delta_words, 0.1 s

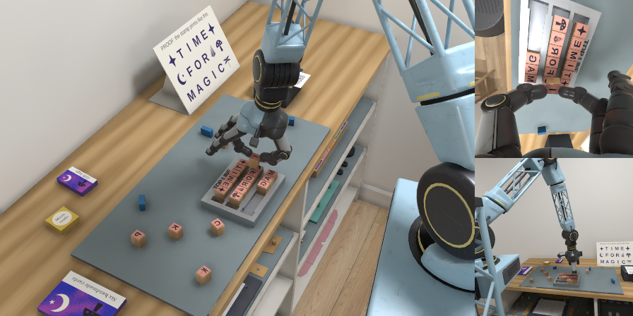R 45 906 997, -13 99 9, -93 -16 32, 18, tips 0 -24 158, 30 105 171, 0 18 160, -30 106 170. Base. Camera 996, 0 67 74, 100 0 0

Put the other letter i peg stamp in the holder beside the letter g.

R right 4 down 1 near 56 cw 6 tipleft 1 close 15t500503499i500500500m500497498r500500500
